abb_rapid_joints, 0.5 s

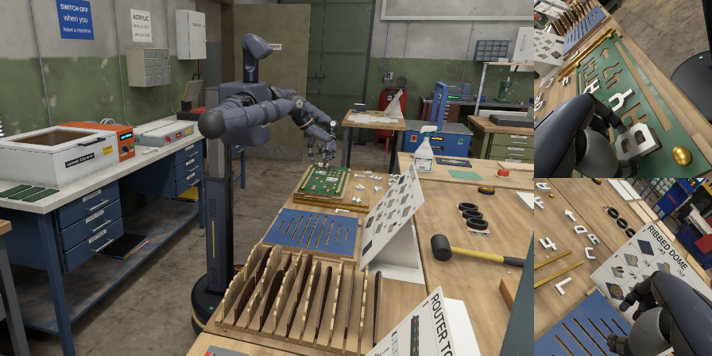R joints 82 86 -71 134 77 -67 35, 426 -290 272, 0 0 -100, 96 29 0, 19, tips 15 23 125, 15 71 125, 6 44 74, -10 40 66, -21 39 59. L joints 37 85 -65 99 125 -59 -95, 362 390 55, 0 -3 -100, -2 100 -3, 22, tips 15 -21 124, 15 -69 125, 7 -45 63, -10 -43 56, -22 -42 51. Torso joints 781. Base. Camera 620 -1650 653, -27 91 -32, 96 29 2
T_ROB_R: MoveAbsJ [81.7,85.9,-71.2,134.3,76.7,-66.5,34.5], vmax, fine, tool0;
T_ROB_R: g_MoveTo 19.4;
T_ROB_R: Set_thumb [14.5,22.9,124.6];
T_ROB_R: Set_index [15.0,70.9,125.3];
T_ROB_R: Set_middle [6.4,43.7,73.9];
T_ROB_R: Set_ring [-10.0,40.3,65.8];
T_ROB_R: Set_little [-21.3,39.1,59.4];
T_ROB_L: MoveAbsJ [37.0,85.2,-65.0,99.2,124.8,-59.5,-95.3], vmax, fine, tool0;
T_ROB_L: g_MoveTo 21.5;
T_ROB_L: Set_thumb [15.1,-20.6,124.5];
T_ROB_L: Set_index [15.1,-69.0,125.4];
T_ROB_L: Set_middle [6.8,-45.2,62.6];
T_ROB_L: Set_ring [-9.9,-42.5,56.0];
T_ROB_L: Set_little [-21.8,-41.8,50.5];
Set_torso [780.7];
Set_base [0.0,0.0,0.0];

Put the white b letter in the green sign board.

T_ROB_R: MoveAbsJ [81.7,85.8,-71.2,134.2,76.7,-66.6,34.5], vmax, fine, tool0;
T_ROB_R: g_MoveTo 19.6;
T_ROB_R: Set_thumb [14.7,22.3,123.8];
T_ROB_R: Set_index [14.8,70.5,125.2];
T_ROB_R: Set_middle [6.3,44.0,73.6];
T_ROB_R: Set_ring [-10.2,40.0,65.6];
T_ROB_R: Set_little [-20.8,39.2,59.1];
T_ROB_L: MoveAbsJ [37.2,83.8,-65.0,98.0,123.9,-60.5,-94.5], vmax, fine, tool0;
T_ROB_L: g_MoveTo 6.5;
T_ROB_L: Set_thumb [15.1,-29.0,122.6];
T_ROB_L: Set_index [16.1,-61.0,124.0];
T_ROB_L: Set_middle [6.8,-44.4,63.1];
T_ROB_L: Set_ring [-10.0,-42.7,55.8];
T_ROB_L: Set_little [-21.5,-41.8,50.5];
